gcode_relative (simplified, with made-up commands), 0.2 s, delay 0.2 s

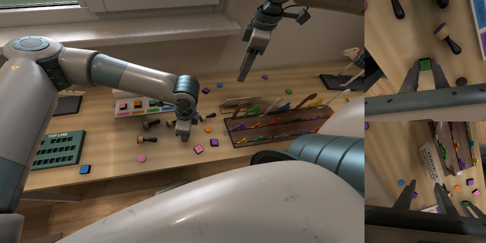R 447 -399 190, 0 -1 -100, -74 67 0, 50. L 358 -129 14, 0 -1 -100, 88 -48 0, 31. Base. Camera 119 -27 548, 49 -19 -85, -35 -94 0

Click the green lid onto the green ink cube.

T2 G91 G1 X15.3 Y5.7 Z22.3 A0.1 B0.1 C1.5 S22.7
